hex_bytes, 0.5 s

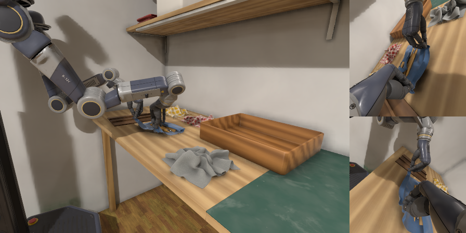R -84 261 797, -7 100 6, -52 -9 85, 0, tips 14 40 125, 20 51 126, 4 50 125, -12 47 122, -28 49 109. L -199 255 924, 0 100 0, -100 0 1, 0, tips 13 -48 122, 22 -48 125, 3 -46 125, -13 -47 122, -28 -49 109. Base. Camera 1070, 0 27 96, 100 -1 0

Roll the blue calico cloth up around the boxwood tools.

6F182073E7AA8908EEFFF80080080080080080080080080080080080080080080074A71070470A7F9804FFF800800800800800800800800800800800800800800800800800800
